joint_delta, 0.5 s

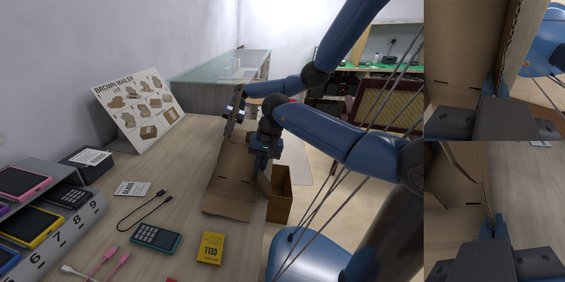R joints 17 14 62 51 -91 -131, 501 -161 853, 6 80 -60, 94 16 31, 8. L joints -38 -12 107 -5 -90 -45, 327 43 849, 12 1 -99, -99 -12 -12, 7. Torso joints 777. Base. Camera 266 567 1266, 34 -79 -51, -93 -37 -3

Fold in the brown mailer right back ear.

R495453576493523736497 L497504495497500508493 B500500500
